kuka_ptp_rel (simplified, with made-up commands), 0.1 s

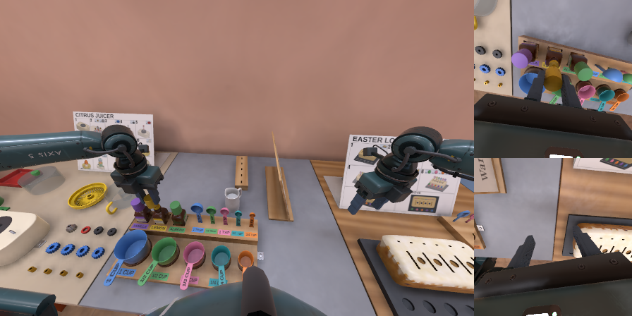R joints 103 68 -107 110 -87 84 24, 417 -328 184, -1 0 -100, 30 -95 0, 71. L joints 110 66 -119 116 -87 78 47, 395 302 168, -1 0 -100, 0 -100 0, 30. Torso joints 486. Base. Head 5 38. Camera 115 8 567, 79 7 -61, 9 -100 0

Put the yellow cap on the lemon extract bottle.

L: PTP_REL {A1 -0.26, A2 -0.56, A3 -0.13, A4 0.00, A5 -0.83, A6 -0.34, A7 0.72}
L: GRIP(0.4)
